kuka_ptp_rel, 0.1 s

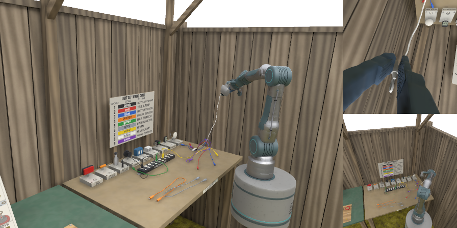R joints 51 -12 115 38 27 -48, 415 -363 1338, 71 -44 -55, 50 86 -4, 10. Torso joints 188. Base. Camera -196 1503 1619, 48 -85 -23, -87 -50 5

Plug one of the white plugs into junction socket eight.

PTP_REL {A1 -0.08, A2 -0.23, A3 -3.99, A4 -3.87, A5 0.76, A6 5.49}
GRIP(5.6)
